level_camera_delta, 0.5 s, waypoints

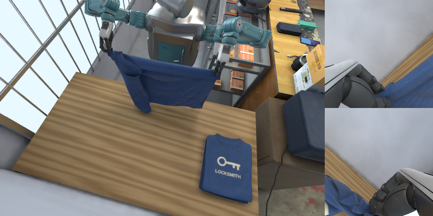R -258 643 705, -5 97 -25, -28 -25 -93, 0, tips 12 40 125, 22 48 125, 1 51 124. L 296 643 569, -5 97 -24, 23 25 94, 2, tips 17 -33 125, 21 -50 126, 7 -50 125. Base. Camera 1045, 4 87 49, 100 -4 0

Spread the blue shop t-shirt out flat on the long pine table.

R498498511503524491500t509541477i495474485m503489494 L502498511500500500498t504457477i497528485m498513493
